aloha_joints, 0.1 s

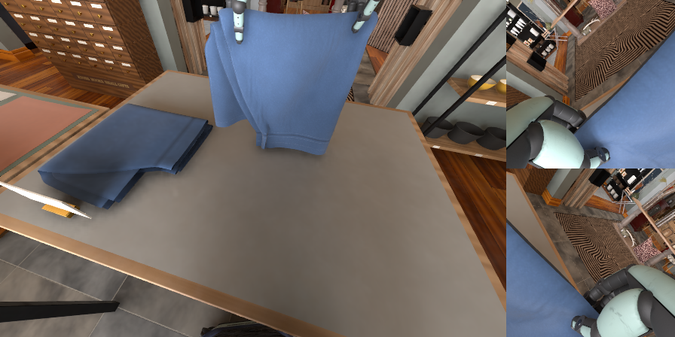R joints 120 62 -42 81 118 -132 88, 660 -216 265, 0 0 -100, 100 0 0, 4, tips 16 34 103, 20 51 105, 3 50 104. L joints 143 38 -77 67 118 -108 95, 659 -14 247, 1 0 -100, -100 0 -1, 3, tips 16 -34 103, 20 -50 105, 3 -49 104. Torso joints 52. Base. Head -5 27. Camera 307 -9 334, 61 -8 -79, -8 -100 4
[2.504, 0.655, -1.344, 1.163, 2.054, -1.889, 1.658, 0.04, 0.016, -0.034, 0.103, 0.020, -0.050, 0.105, 0.003, -0.049, 0.104, 2.093, 1.086, -0.730, 1.415, 2.067, -2.306, 1.532, 0.05, 0.016, 0.034, 0.103, 0.020, 0.051, 0.105, 0.003, 0.050, 0.104, 0.052, 0.000, 0.000, 0.000, -0.088, 0.472]

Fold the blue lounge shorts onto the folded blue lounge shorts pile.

[2.568, 0.645, -1.410, 1.219, 2.140, -1.968, 1.869, 0.00, 0.017, -0.059, 0.090, 0.016, -0.030, 0.096, 0.004, -0.041, 0.100, 2.054, 1.087, -0.660, 1.398, 2.066, -2.272, 1.378, 0.00, 0.017, 0.057, 0.090, 0.017, 0.032, 0.097, 0.004, 0.042, 0.100, 0.052, 0.000, 0.000, 0.000, -0.085, 0.472]
